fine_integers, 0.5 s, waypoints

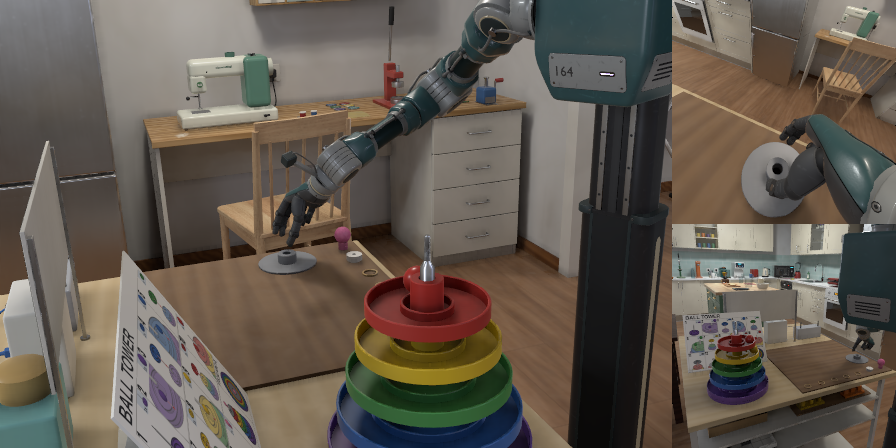R 285 -581 75, 40 -13 -91, -34 -94 -1, 62, tips 15 8 124, 24 85 126, 6 86 125, -10 40 66, -21 39 59. Base. Camera 1191 637 616, -62 -71 -33, -74 67 -5
28549,-58073,7534,29607,-5220,6572,6212,1491,827,12442,2360,8527,12563,646,8551,12507,-971,4030,6580,-2104,3893,5946,0,0,0

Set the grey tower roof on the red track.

28480,-57526,3132,29618,-5229,6563,4557,1500,1521,12444,2357,7609,12564,643,7534,12512,-974,4034,6527,-2092,3967,5861,-3,-32,-1
